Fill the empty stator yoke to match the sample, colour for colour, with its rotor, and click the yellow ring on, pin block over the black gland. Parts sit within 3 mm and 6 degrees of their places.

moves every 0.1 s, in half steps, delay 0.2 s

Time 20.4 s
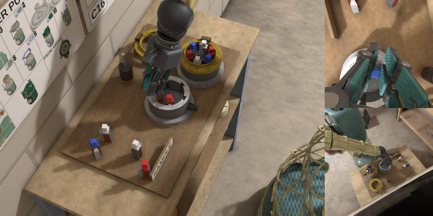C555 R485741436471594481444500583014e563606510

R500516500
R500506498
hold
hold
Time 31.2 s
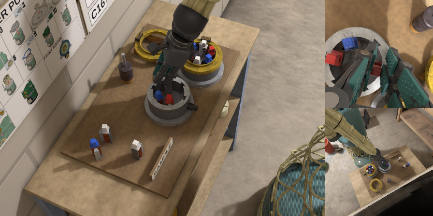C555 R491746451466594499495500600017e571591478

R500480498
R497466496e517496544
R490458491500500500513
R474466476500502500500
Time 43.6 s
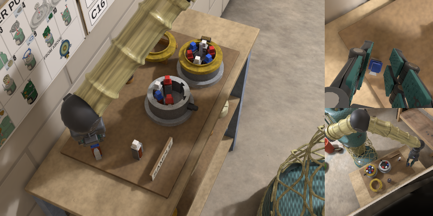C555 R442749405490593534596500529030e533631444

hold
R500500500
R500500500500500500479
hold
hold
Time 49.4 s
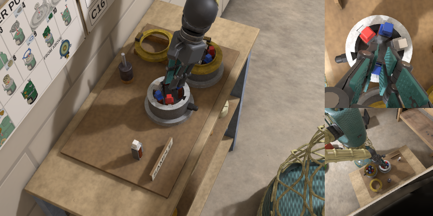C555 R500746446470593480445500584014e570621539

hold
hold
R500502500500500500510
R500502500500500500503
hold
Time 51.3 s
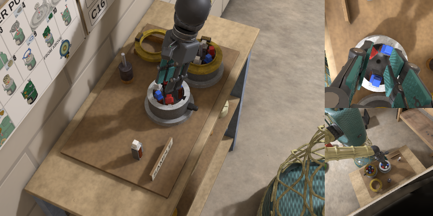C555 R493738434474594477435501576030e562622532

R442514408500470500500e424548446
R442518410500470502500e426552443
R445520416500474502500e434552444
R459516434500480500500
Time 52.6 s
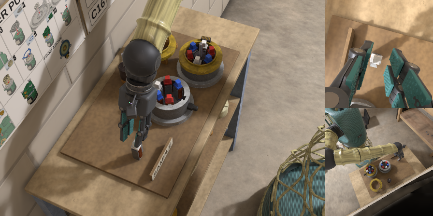C555 R472744401484594470412500548030e537639513

R500500502
hold
hold
hold
R497506492
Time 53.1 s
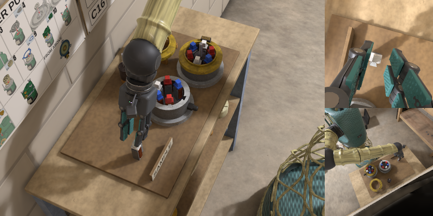C555 R472744401484594470412500548030e537639513

R494514487
R493526483
R493530485
R497524492e488516492
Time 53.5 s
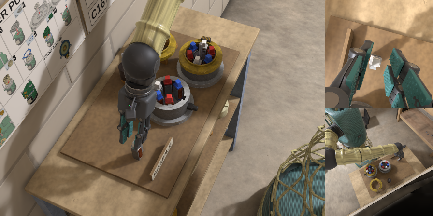C555 R471747399484594470412500548030e535641510

R500516498
R500510500
hold
R502500498
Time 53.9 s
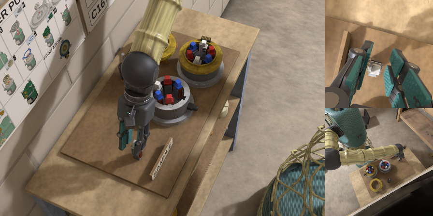C555 R470751398484594470412500548030e534643509

R502498498500500500478
R500498500
hold
hold
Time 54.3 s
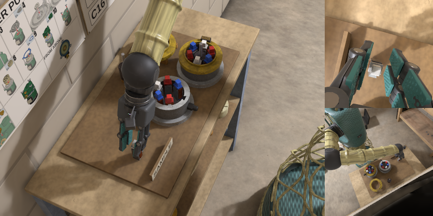C555 R470751398484594470412500548018e534643509

R500500500
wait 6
R500496498500506500500
R500490498500512500500
R500480500500522500500
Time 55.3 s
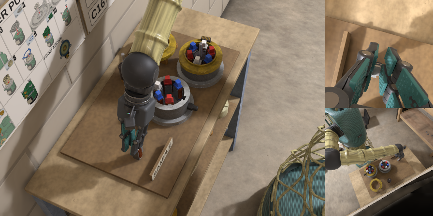C555 R470751398484594470413500549014e534642508

R502468500500530500500
R502452500500534500500e526440473
R503446504502536500500e528438475
R508450513502536500500e535436478
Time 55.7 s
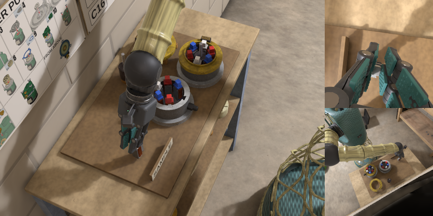C555 R470747398479594473421501561014e536636505

R516458522500536500500e542436483
R524466535500536500500e545440490
R531470541500536500500e547440492
R532474543500536500500e549442492
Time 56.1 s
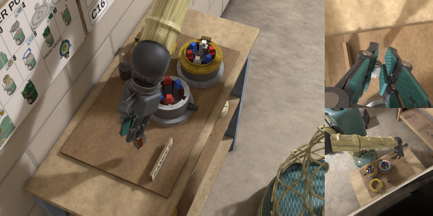C555 R472737401473594480441500580014e544622500

R532474543502536500500e549446490
R532474545502534500500
R532474545502534500500
R534474543500536500500
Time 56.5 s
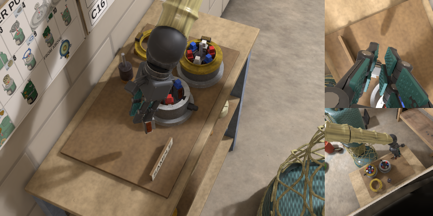C555 R479730411468594489468500595014e558606499

R534476543500536500500
R534480545502536500500e545462490
R532484545502536498500e543468493
R532490547500536498500e542468487
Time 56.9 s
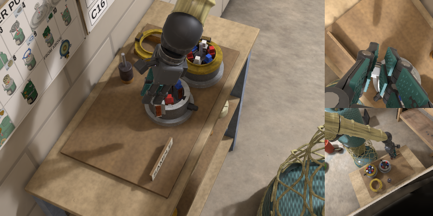C555 R487725421465594498494500600014e569596496

R536496547500536500500e540470485
R534498545502536500500
R532500543502534500500
R526502536500532500500
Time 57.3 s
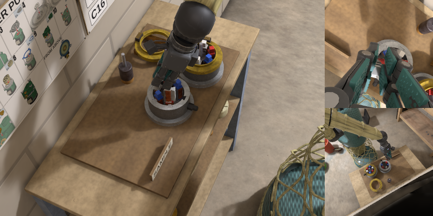C555 R493723431466594506518500598014e576591494

R521508527500528500500
R513520516502518500500e498496476
R506530509502510498500
R503528504
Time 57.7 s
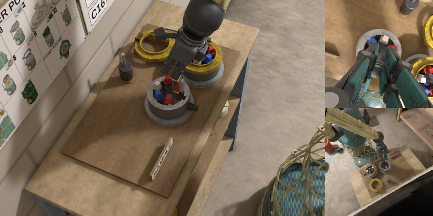C555 R499725439469594515543500590014e581586488

R502520500
R502510498
hold
hold
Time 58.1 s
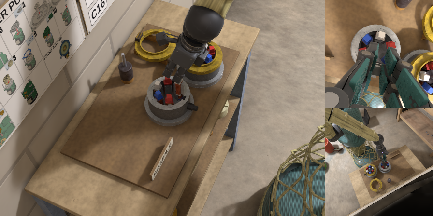C555 R500730440470594516545499589014e579587485

hold
R500500500
R498504500
R498510500
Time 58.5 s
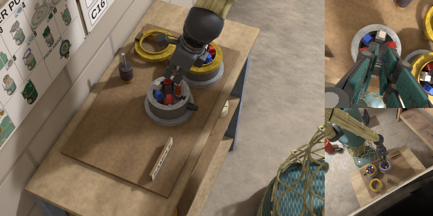C555 R500730440470594516545499589014e578587485

R500514500
R502518500
R502522498
R500532498e480508479
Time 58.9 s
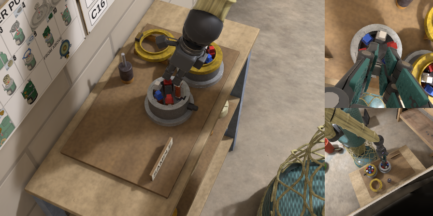C555 R500733440470594516545499589014e577588483

R500542500e475512474
R500544500e475512470
R502536498e479510471
R502524498e484508478
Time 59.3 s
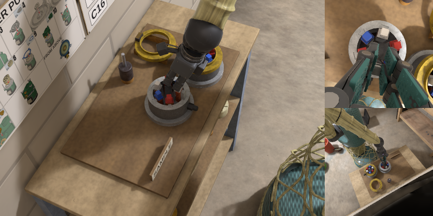C555 R500740440470594516545499589014e573590478

R502516500e490506488
Re495502495
R500502498
hold
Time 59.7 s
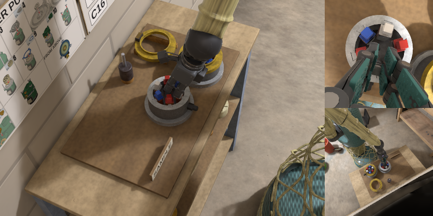C555 R500746440470594516545499589014e569592473

R500502500
R500502500498500500510
R500502500498500500503
hold
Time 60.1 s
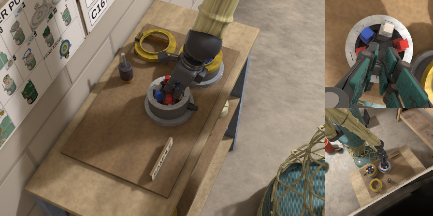C555 R500746440470594516545499589014e569592473

hold
hold
hold
hold
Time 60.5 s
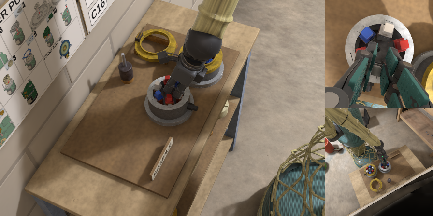C555 R500746440470594515545500589017e569592473

R500490500
R500478500e513494516
R497464505500502500500e519492529
R489456510500502500513e521492541
R469460523500504500500e510500549
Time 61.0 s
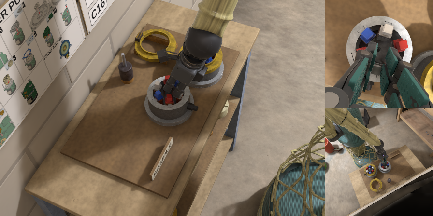C555 R500743440470594515545500589017e572590477

R450470539500506500500e496512551
R434482554500508500500e487520553
R427488561500510500500e478526550
R423488563500512500500e475528545
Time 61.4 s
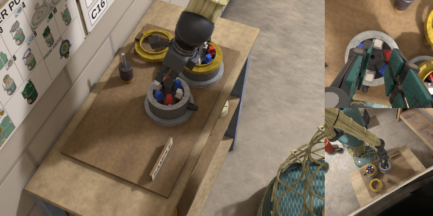C555 R492735446471594516548500588030e572592488

R423488562500512502500e476528538
R425492559500510502500e475530533
R430498556500508502500e474530529
R448500541500506502500
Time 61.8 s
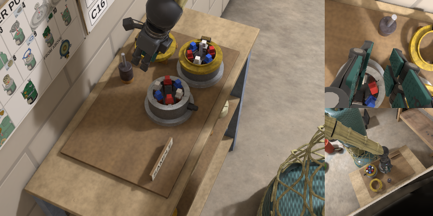C555 R475733460472594518556500583030e566599498

R468502526500504500500
R486498511
R496500503502502502500
hold
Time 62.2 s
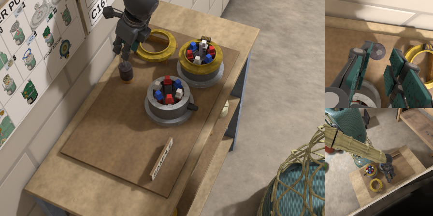C555 R465733468473594519559500581030e563603502

hold
R494502503
R489508508
R482518511
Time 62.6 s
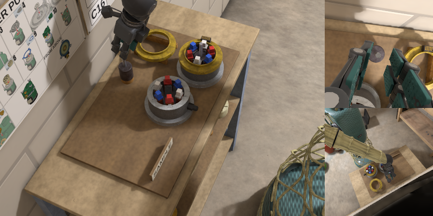C555 R465733468473594520560500580030e563603500

R478524514
R484526511e481520509
R493528505e483518507
R498524502e488510498
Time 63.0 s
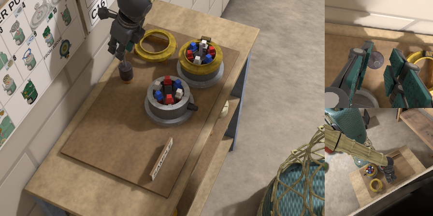C555 R460738471473594520560500580030e559606501

R498514500e493504495
R500506498e497502496
hold
hold
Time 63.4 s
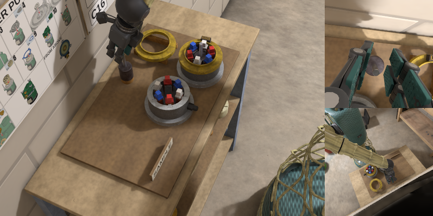C555 R460742472473594520560500580030e557608501

R502500498500500500477
hold
hold
hold
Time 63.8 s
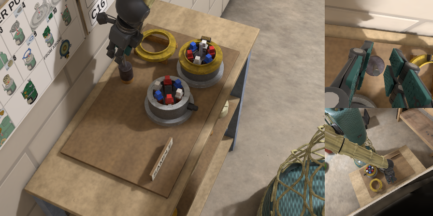C555 R460742472473594520560500580029e557608501

hold
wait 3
R500492500
R500482500
R500466500
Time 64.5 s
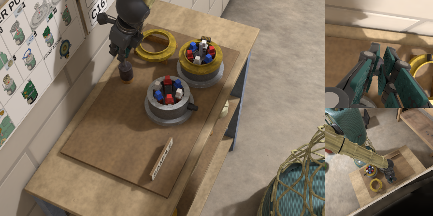C555 R460742472473594520560500580010e557608501

R502452498
R511440490
R523436482e537470506
R541438465e542464499
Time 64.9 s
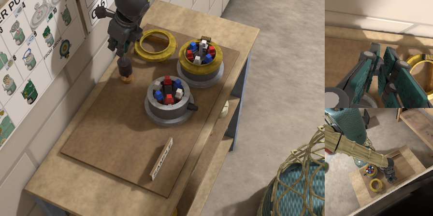C555 R461733471473594520560500580010e561604502

R557442452e548458486
R565446442e551454477
R569450440e553456475
R573460439500500500500e550460471
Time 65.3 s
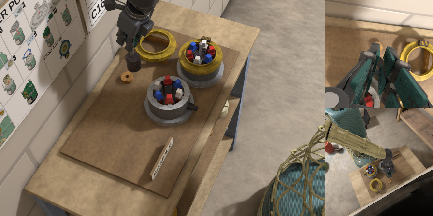C555 R472721462472594520559500580010e572595499

R573472439e545466468
R567486442500500500500e533472466
R559500450500500500500e521480468
R539518467e506492473
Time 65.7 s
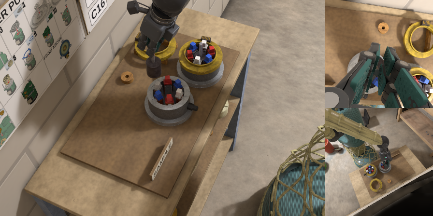C555 R487715449472594521559500580010e581587492

R519528483e492502477
R507526493e487504486
R502518500e488504492
R502508500e493504497
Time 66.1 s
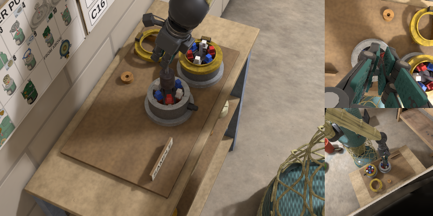C555 R492721444472594521559500580010e581586486

hold
hold
hold
R500502500
R500510500
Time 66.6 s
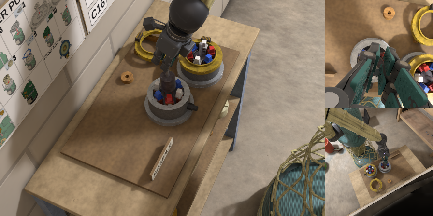C555 R493722444472594521559500580010e580587486

R500518500
R502522498
R502524498
R502526500e482508489
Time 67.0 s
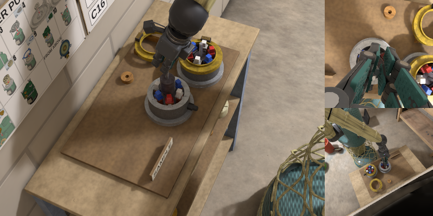C555 R492726444472594520559500580010e578587483

R502528500e480510489
R502530500e481510485
R502532500e481512483
R502532498e481512481
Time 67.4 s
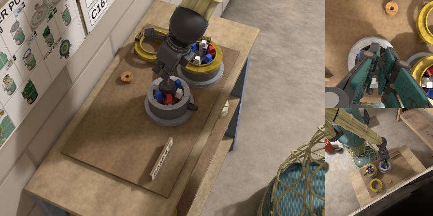C555 R492733444472594520559500580010e574589480

R502526500e483510485
R500520500e486508488
R502514500e488508492
R502510498e493506493
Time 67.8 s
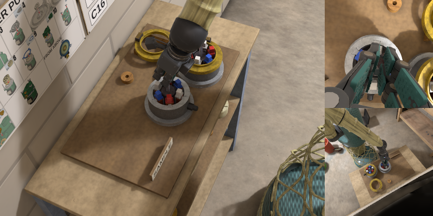C555 R492740444472594521559500580010e570591476

Re498502498
R500498500
hold
hold
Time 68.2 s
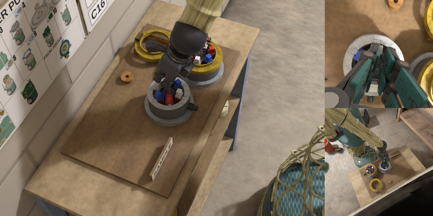C555 R493741444472594521559500580010e569592475

R500502500500500500516
hold
hold
hold
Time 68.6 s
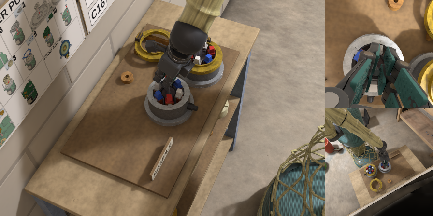C555 R493742444472594520559500581016e569592475

hold
hold
R500490500
R500478500
R502464502
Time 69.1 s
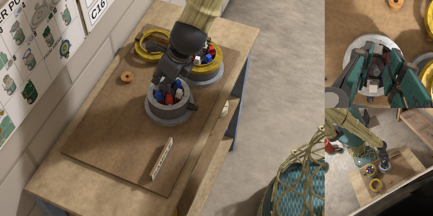C555 R492741444472594520559500581026e569592475

R501456506500502500540e524490536
R498466525497504496540e517498556
R496484547495506493540e510508569
R494504572492510491540e500518583
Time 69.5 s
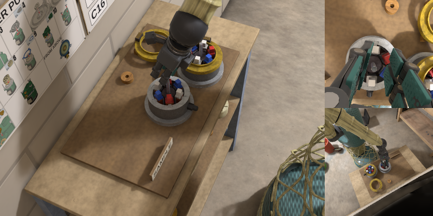C555 R492733446473594520561500580049e574590483

R492518588492512489540e494530596
R491526595490512488530e492536601
R491528595490512488500e496540598
R493528592490514489500e499542593
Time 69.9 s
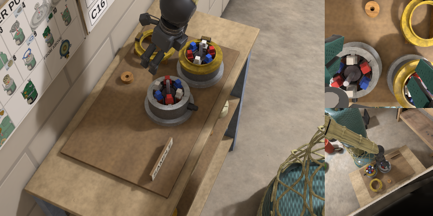C555 R491735462481597516566500575111e574594498

R493530592490514489500e501544591
R495532590490514489500e502548587
R494532584488512490500
R494540564488512490500
